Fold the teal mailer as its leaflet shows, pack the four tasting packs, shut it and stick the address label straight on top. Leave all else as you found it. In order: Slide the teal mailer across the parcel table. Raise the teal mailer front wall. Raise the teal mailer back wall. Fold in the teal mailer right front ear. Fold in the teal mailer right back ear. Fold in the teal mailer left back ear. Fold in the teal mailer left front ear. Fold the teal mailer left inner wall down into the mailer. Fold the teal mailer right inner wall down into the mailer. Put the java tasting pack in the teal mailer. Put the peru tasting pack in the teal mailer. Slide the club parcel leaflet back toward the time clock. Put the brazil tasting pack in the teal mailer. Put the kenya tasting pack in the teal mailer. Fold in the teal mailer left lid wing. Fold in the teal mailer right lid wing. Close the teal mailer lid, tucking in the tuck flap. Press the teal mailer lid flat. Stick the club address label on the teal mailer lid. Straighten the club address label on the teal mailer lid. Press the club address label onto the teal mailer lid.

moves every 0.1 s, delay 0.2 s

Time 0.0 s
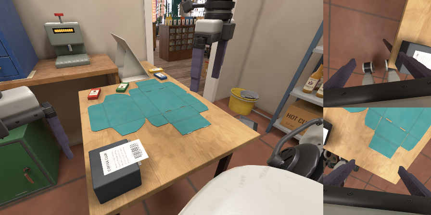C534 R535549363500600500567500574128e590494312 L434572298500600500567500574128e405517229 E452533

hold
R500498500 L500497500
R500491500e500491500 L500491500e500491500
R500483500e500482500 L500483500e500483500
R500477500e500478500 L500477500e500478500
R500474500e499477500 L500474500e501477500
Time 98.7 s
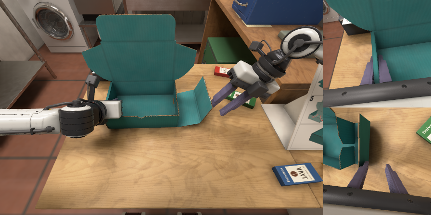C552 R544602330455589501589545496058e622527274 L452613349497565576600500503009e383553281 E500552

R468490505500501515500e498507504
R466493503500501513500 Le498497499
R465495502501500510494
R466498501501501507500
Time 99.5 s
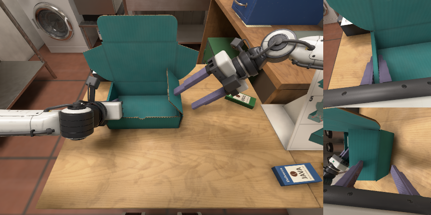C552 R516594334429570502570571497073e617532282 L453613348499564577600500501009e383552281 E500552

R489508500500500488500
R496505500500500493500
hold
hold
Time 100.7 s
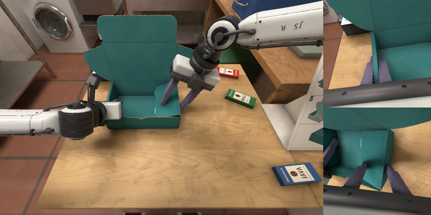C552 R508603334466594501594534497060e592515297 L453613348499564576600500501009e383552281 E500552

R502508500500500493495
R501508500500500493495
R502508500500500494500
R502508500500500494491
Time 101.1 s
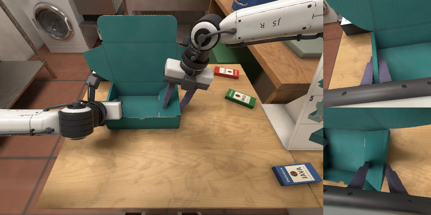C552 R509606334479598500598521496049e584513299 L453613348499565576600500501009e383552281 E500552

R503508500500500494500
R501508500500500495492
R502510500500501496500
R500512500500500498493e492501502
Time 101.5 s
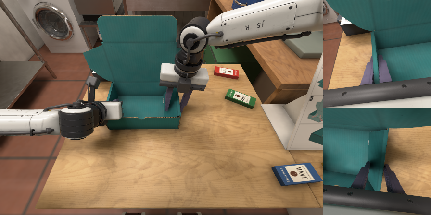C552 R510608334487599500599513496041e578512301 L453613348499565576600500501009e382552281 E500552

R501512499499500499500
R500513499499500498490
R501514499499501496500
R500515499499501495490
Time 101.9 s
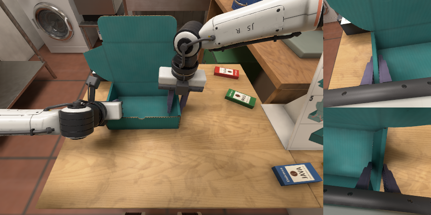C552 R511611335494600501600506497029e575511302 L453613348499565576600500501009e383552281 E500552

R501515499499501499490
R503514499499501505490
R503514499499502508490
R503514499499502506500
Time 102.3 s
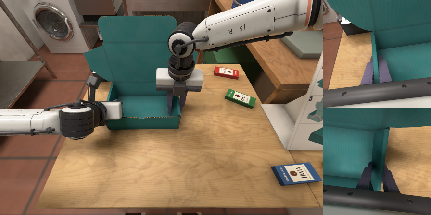C552 R511611335498600501600502498026e572511302 L453613348499565576600500501009e383552282 E500552

R505513499499502497500
R506513499498502489500
R507513499498502489500
R507512499499502495490
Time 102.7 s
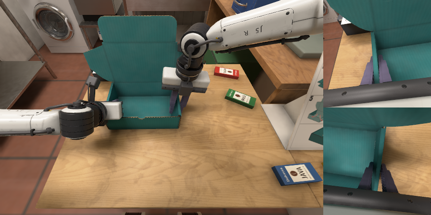C552 R512611335491600501600509498022e577512302 L453613348499565576600501501009e383552281 E500552

hold
hold
hold
R506509499498502497491
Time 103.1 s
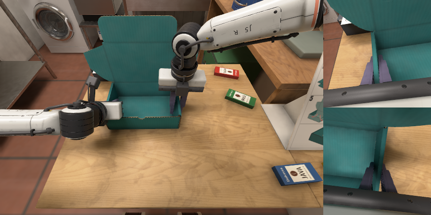C552 R512611335497600502600503498019e574511302 L453613348499564577600500501009e383552281 E500552

R506506499
R505503499
R505500499
R503500499499502498495
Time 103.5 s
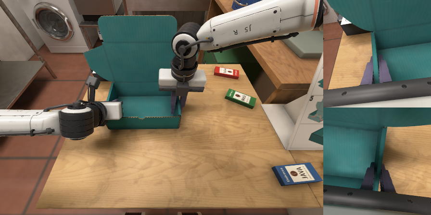C552 R513611335498600501600502498015e574511302 L453613348499564577600500501009e383552281 E500552

R502500500
hold
hold
hold
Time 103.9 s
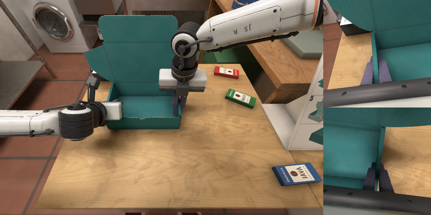C552 R514611334500600501600500498010e573511302 L454613348500564577600500501009e383552281 E500552

R500500506506502499504
R501501511513501499500
R501502513517500500500
R500501513518501500500e500490496
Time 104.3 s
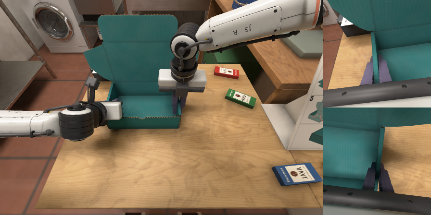C552 R514611336501600507600500497011e573510301 L453612348499563578600500501009e382552281 E500552

R500499513517500499500e501498499
R500499512517500499500e502503501
R500500512517500500500e502506502
R500500513517500500500e501508503
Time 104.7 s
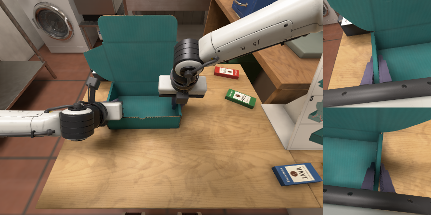C552 R514611341501595532600500497014e573506300 L454613348499564577600500501009e383552281 E500552

R501499513517500500500e497506503
R500498512517500499500e493506504
R500498512517500499500e491508505
R500499512517500500500e490510505
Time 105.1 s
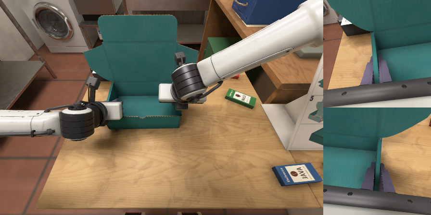C552 R514611346501584555600501497014e573509301 L453613348499564577600500502009e383552281 E500552

R500498512517500500500
R499498510515499500500
R500500506509499500500
R500503502
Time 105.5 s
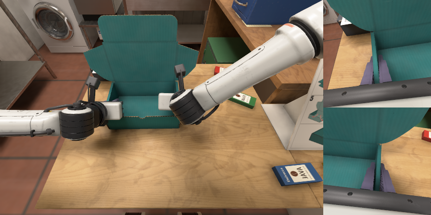C552 R514610351501567574600501498014e569513303 L453613348499564577600500501009e383552281 E500552

hold
hold
R500501500500500500495
hold
hold
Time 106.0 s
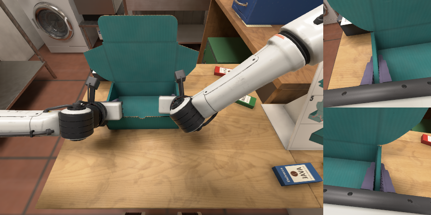C552 R514611352500563577600501499014e567516304 L454613348499564577600500501009e383552281 E500552

hold
hold
hold
R501500500500501499497
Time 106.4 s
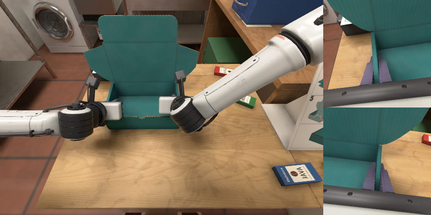C552 R513611352499563577600501500010e568516304 L454613348499564577600500501009e382552281 E500552

hold
R500501500500502500500
R500504501
R500508501
R501509501
hold
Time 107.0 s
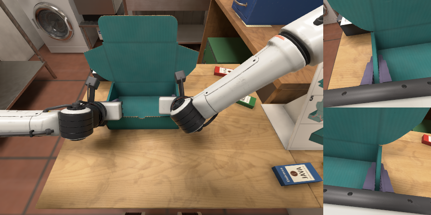C552 R513611352499563577600501500010e567516304 L453613348499564577600500501009e382552281 E500552

hold
R501511500
R501513500
R501515500
R501518500
R501520500500502500506
R501519500
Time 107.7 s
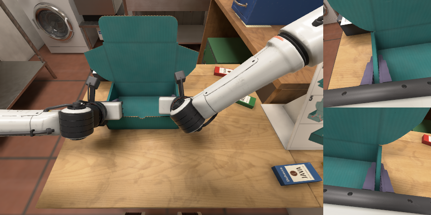C552 R513611353500563578600501500010e567516305 L453613348499564577600500501009e383552281 E500552

hold
R501517500
hold
R502513501
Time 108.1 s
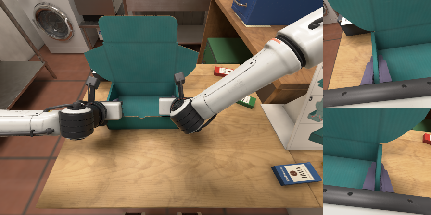C552 R513613353500564577600501500010e567517305 L453613349499564577600500501009e383552281 E500552

R502507501
R502501501
R501500501
hold
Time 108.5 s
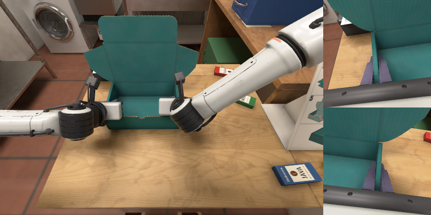C552 R513613352500565576600501500010e567517305 L453613348499564577600500501009e383552281 E500552

hold
L500501500
L500501500500500500510
L500501500500500500505
hold
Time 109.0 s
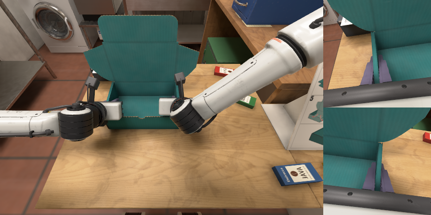C552 R514613352500564577600501499010e567517304 L454612348500563577600500500009e382552281 E500552

hold
hold
hold
R500501501
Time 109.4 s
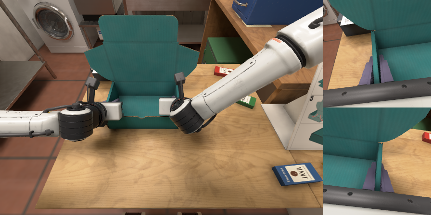C552 R514613352500564577600501499010e567517304 L454613348500563577600500500014e382552281 E500552

L500496501
L500493502
L500495507
L501500512
L502504509
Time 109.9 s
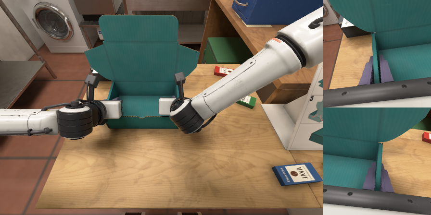C552 R514613352501564577600501499010e567517304 L454611349500563577600500500014e382551281 E500552

L500507503500501500500
hold
L499503500
hold
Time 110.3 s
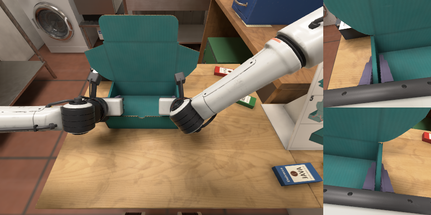C552 R514613352501564577600501499010e567517305 L454612352500563577600500499014e383552282 E500552

L499502500501500500494
hold
hold
hold
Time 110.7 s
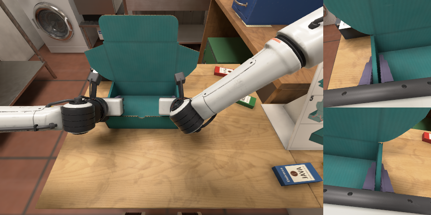C552 R514613352501564577600501499010e567517305 L454612352500564577600500500014e383552282 E500552

hold
L500502500501500500497
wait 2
L500504500
L500507500
L500509500
R499501501 L500511500
L500513500
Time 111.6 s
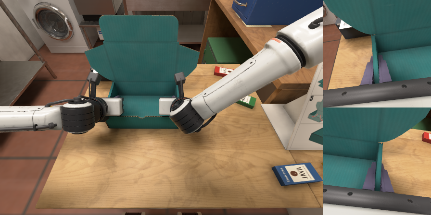C552 R514613352501564577600501498010e567517305 L454612352500564577600500499009e383552281 E500552

L500514500
L500515500
hold
hold
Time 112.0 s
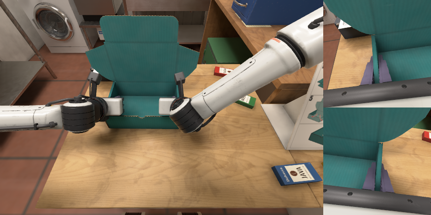C552 R514613352501565576600501498010e567517305 L454613352501564577600500499009e383552282 E500552

L500514500
L500508500e502503501
L500502500e501499501
L500501500
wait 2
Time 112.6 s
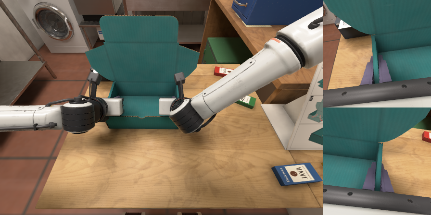C552 R514613352501565576600501498010e567517304 L454613352500564577600500499009e383551282 E500552

hold
R499501501502500500510 L500502500501500500506
R499501501502500500506
hold
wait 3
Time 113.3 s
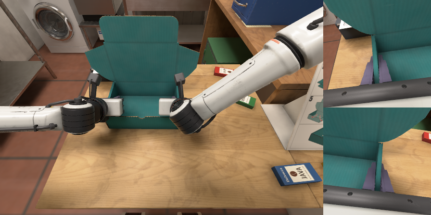C552 R514613352501564577600501498010e567517305 L454613352500564577600500499015e383552282 E500552

L500502500501499500500
hold
L500500501501500500500
L501496502501501500500
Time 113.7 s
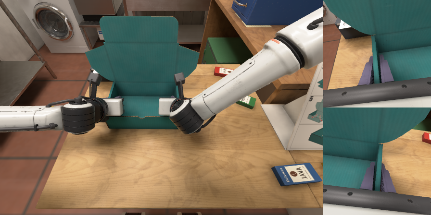C552 R514613352500564577600501499016e567517305 L454613352500564577600500500015e383552282 E500552

L501494503501501500500
hold
L500499501
hold
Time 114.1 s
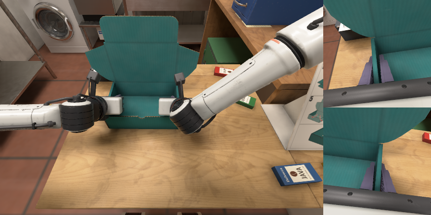C552 R514613352500564577600501499016e567517305 L454611352502564577600500498015e383551281 E500552

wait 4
L499501500
hold
hold
hold
R500502500501500500493 L500497503504500500500
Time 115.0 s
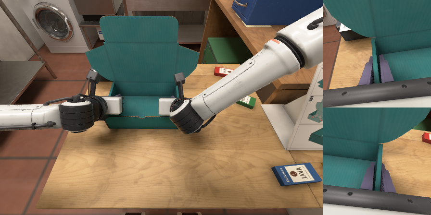C552 R514613352500564577600501499016e567517305 L454611352501563577600500498015e383551281 E500552

L500493504507500500493
L500495502505500500500
hold
hold
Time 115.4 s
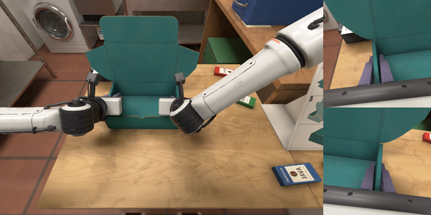C552 R513613352500564577600501499016e567517305 L454609353501558581600500498015e382552281 E500552

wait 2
R499502500501500500497
L502504501
L502507501
L501510501
L501513501
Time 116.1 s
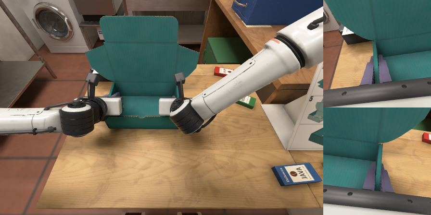C552 R514613352501564577600501499010e567517305 L454609354501558582600500499009e383552281 E500552

L501515502
R499502501 L501515501
L501516501
L501517502
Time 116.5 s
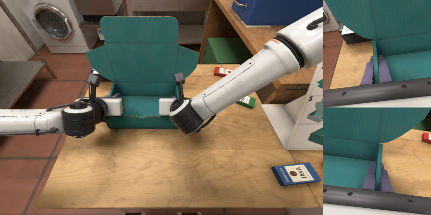C552 R514613353501564577600501498009e567518305 L454610354501557582600500499009e383553281 E500552

L501517502
hold
hold
hold
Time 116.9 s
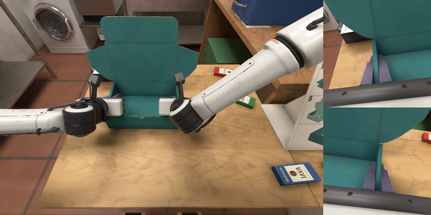C552 R514613353501564577600501498009e567518305 L454611355501558581600500499010e383553282 E500552

hold
L501507501
L501501500
L501499500e499498500
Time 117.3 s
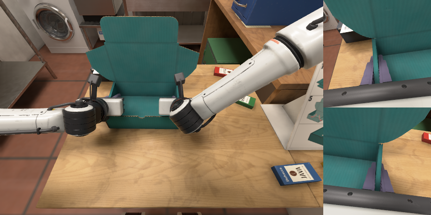C552 R514613353501564577600501498009e567518305 L454611354501559581600500499009e383553282 E500552

hold
hold
hold
R499502501501500500521 L501499501502501500521
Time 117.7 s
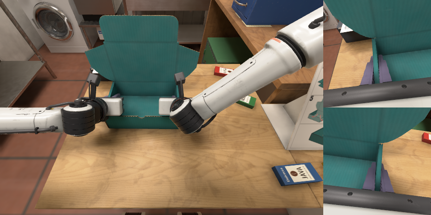C552 R514613352501564577600501499009e567517305 L454611354501559581600500499009e383552281 E500552

hold
hold
hold
hold
hold
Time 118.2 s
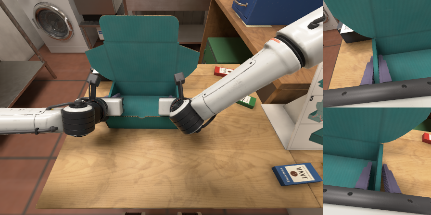C552 R513613352500564577600501499030e567517305 L454611354501559581600500498020e383552281 E500552

hold
hold
R501500500 L500500500
R501494500e497494501 L500494500e500494500
R500486500e497485501 L500485500e500485500
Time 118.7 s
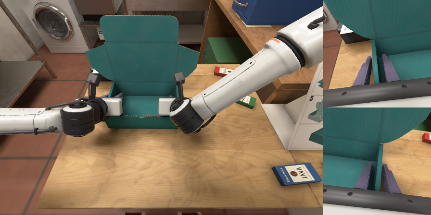C552 R513613352500564577600501499030e567517305 L454610354502558581600500498030e383552281 E500552

R500478500e498479500 L499477500e500480500
R500475500e501477499 L499475500e499479499
R500476500e501478499 L499476500e499479500
R500482500e500482500 L500481500e500482500
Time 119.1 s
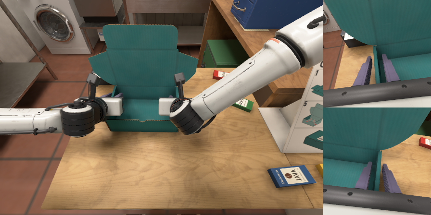C552 R514612352501563578600501499030e566518304 L454610354502558581600500498030e383553281 E500552

R500483500e500483501 L500483500e501483500
R500481501e500481501 L500482501e501481500
R500481500e499480501 L500481501e501479501
R501485500e498483501 L500484500e501481501
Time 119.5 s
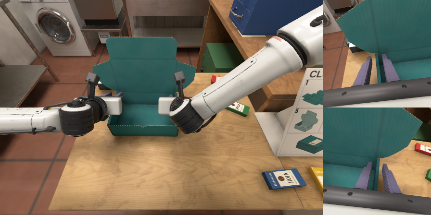C552 R514611352501563578600501499030e567518304 L454609354501558581600500498030e382553281 E500552

R500491500e499490501 L500491500e501488500
Re500498501
R500500500
hold
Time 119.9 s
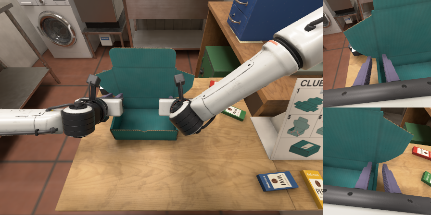C552 R514614352501563578600501499030e566518305 L454611354502558582600500498030e383553281 E500552

hold
R502498498499501501540 L499498498500501500522
R512493486496504506540 L494493490499509500500
R525487472492508512540 L489488480498518500500
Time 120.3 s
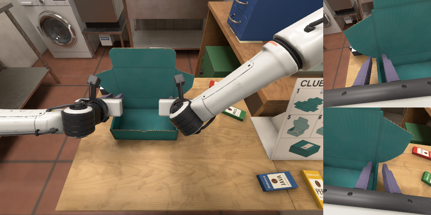C552 R514613352501563578600501499030e567518305 L454611354502558582600500498030e383553281 E500552

R535489465489511516540e563493482 L484487477497524501500
R539495465487512518540e578511474 L483489480497527501500
R535500471488511516526e571518471 L486491485498524500500
R528500477490510512500e553514472 L489493488498519500500
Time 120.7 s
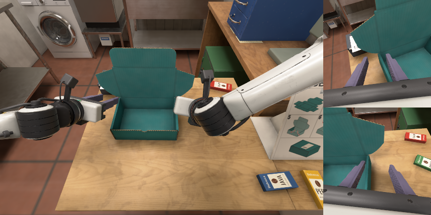C552 R526609340497573569597519484081e584514300 L449606346523561576595501470052e371545265 E500552

R523500480492509510500e544513472 L489495489498516501500
R523500481492508509500e540513469 L489495491499515501500
R523501482492508508500 L490495493499515501500
R521502483492508508500 L492495494499514501500
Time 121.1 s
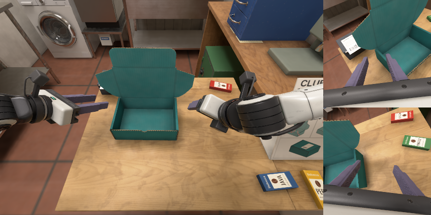C552 R538609330491581558588533467097e609521287 L443603340543563564583500444052e364539247 E500552

R520502483492508507500e526510469 L492495494498514501500
R522502482491509507500e527513465 L492496496498515501500
R528504477489511509500 L492495503499519502500
R532504472488513511500 L492494509499523502500
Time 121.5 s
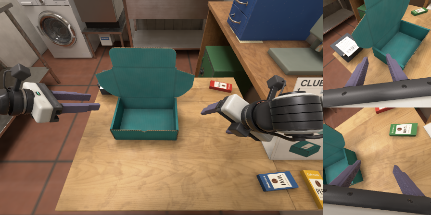C552 R547609322488586549579538452097e623526273 L439601338555565553569500428052e362537242 E500552

R536505469486515512500 L491493514498526502500
R540505466483517512500 L490492518499528502500
R543505464482518511500 L490492521499529503500
R543505464482518510500 L489493522500528503500
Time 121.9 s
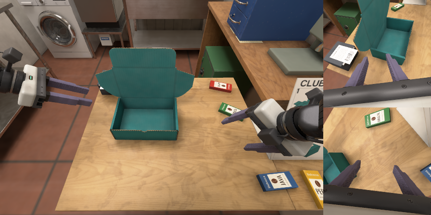C552 R562611309481592535560539430097e635533249 L435599343568568529540500408052e364536251 E500552

R542506464481518509500 L495497525500523503500
R541508464480518509500 L504504531500515502500
R540514464480518508500 L509507527500508502500
R539522466479519506500 L505506513
